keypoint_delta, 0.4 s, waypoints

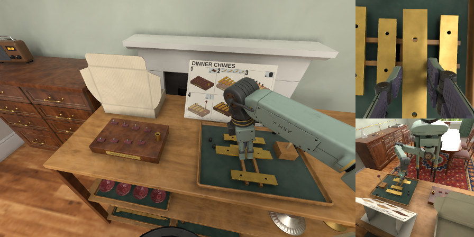R 247 446 340, 31 95 -4, -12 0 -99, 36. Base. Camera 533, 0 65 76, 100 0 0

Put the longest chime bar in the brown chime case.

R357482523477500518517500545 B500500500
